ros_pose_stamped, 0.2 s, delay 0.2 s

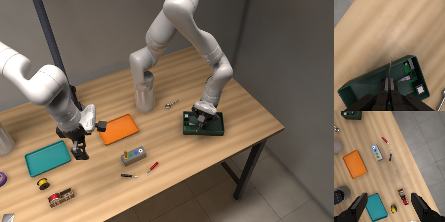R 384 18 266, -7 14 -99, 94 -32 -11, 85. L 303 513 64, -4 -13 -99, -73 -68 12, 1. Camera 1001 47 1067, -61 26 -75, 38 92 0
right_pose: {position: {x: 0.3838, y: 0.0176, z: 0.2663}, orientation: {x: -0.812, y: -0.579, z: -0.014, w: 0.076}}
right_gripper: {position: 0.0853}
left_pose: {position: {x: 0.3028, y: 0.5132, z: 0.0643}, orientation: {x: 0.915, y: -0.397, z: 0.008, w: 0.068}}
left_gripper: {position: 0.0012}

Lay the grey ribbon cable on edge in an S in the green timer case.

right_pose: {position: {x: 0.3837, y: 0.0177, z: 0.2662}, orientation: {x: -0.812, y: -0.579, z: -0.014, w: 0.076}}
left_pose: {position: {x: 0.3098, y: 0.5133, z: 0.0629}, orientation: {x: 0.957, y: -0.272, z: 0.053, w: 0.089}}
left_gripper: {position: 0.0000}
